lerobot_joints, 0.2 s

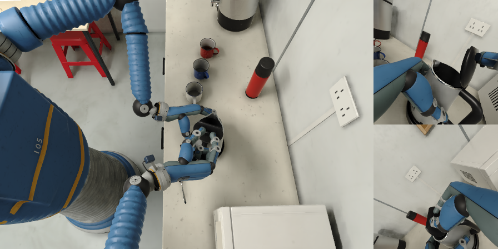R joints 102 31 54 119 -6 52 25, 712 49 298, 35 90 -26, 89 -40 -19, 4, tips 29 54 197, 29 96 199, 11 72 101, -18 69 90. L joints 94 32 45 116 0 69 11, 728 113 116, 55 -60 -58, -74 -67 0, 133, tips 27 5 198, 37 -152 200, 7 -156 199, -22 -152 194. Torso joints 335. Camera 630 -247 1102, 1 39 -92, 100 -2 0
{"right_j1.pos": 102.2, "right_j2.pos": 31.1, "right_j3.pos": 53.7, "right_j4.pos": 119.1, "right_j5.pos": -5.8, "right_j6.pos": 51.8, "right_j7.pos": 25.4, "right_grip.pos": 3, "right_thumb_x.pos": 28.6, "right_thumb_y.pos": 53.8, "right_thumb_z.pos": 197.3, "right_index_x.pos": 29.2, "right_index_y.pos": 96.2, "right_index_z.pos": 198.7, "right_middle_x.pos": 11.3, "right_middle_y.pos": 71.6, "right_middle_z.pos": 101.1, "right_ring_x.pos": -18.4, "right_ring_y.pos": 68.9, "right_ring_z.pos": 89.9, "left_j1.pos": 93.7, "left_j2.pos": 32.1, "left_j3.pos": 45.3, "left_j4.pos": 115.5, "left_j5.pos": -0.3, "left_j6.pos": 68.8, "left_j7.pos": 11.3, "left_grip.pos": 86, "left_thumb_x.pos": 26.8, "left_thumb_y.pos": 4.7, "left_thumb_z.pos": 198.1, "left_index_x.pos": 36.9, "left_index_y.pos": -152.3, "left_index_z.pos": 200.0, "left_middle_x.pos": 7.0, "left_middle_y.pos": -155.6, "left_middle_z.pos": 199.1, "left_ring_x.pos": -22.0, "left_ring_y.pos": -152.1, "left_ring_z.pos": 193.5, "t1.pos": 334.6}

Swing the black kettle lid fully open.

{"right_j1.pos": 97.5, "right_j2.pos": 36.1, "right_j3.pos": 55.2, "right_j4.pos": 119.2, "right_j5.pos": -15.4, "right_j6.pos": 48.9, "right_j7.pos": 29.1, "right_grip.pos": 0, "right_thumb_x.pos": 27.7, "right_thumb_y.pos": 64.7, "right_thumb_z.pos": 194.0, "right_index_x.pos": 30.6, "right_index_y.pos": 86.4, "right_index_z.pos": 195.7, "right_middle_x.pos": 11.2, "right_middle_y.pos": 71.3, "right_middle_z.pos": 101.6, "right_ring_x.pos": -18.4, "right_ring_y.pos": 68.2, "right_ring_z.pos": 90.0, "left_j1.pos": 93.5, "left_j2.pos": 32.1, "left_j3.pos": 45.3, "left_j4.pos": 115.4, "left_j5.pos": -0.4, "left_j6.pos": 68.9, "left_j7.pos": 11.4, "left_grip.pos": 77, "left_thumb_x.pos": 26.9, "left_thumb_y.pos": -10.8, "left_thumb_z.pos": 199.9, "left_index_x.pos": 36.8, "left_index_y.pos": -145.6, "left_index_z.pos": 201.1, "left_middle_x.pos": 7.1, "left_middle_y.pos": -150.8, "left_middle_z.pos": 199.3, "left_ring_x.pos": -22.0, "left_ring_y.pos": -149.9, "left_ring_z.pos": 193.7, "t1.pos": 335.5}
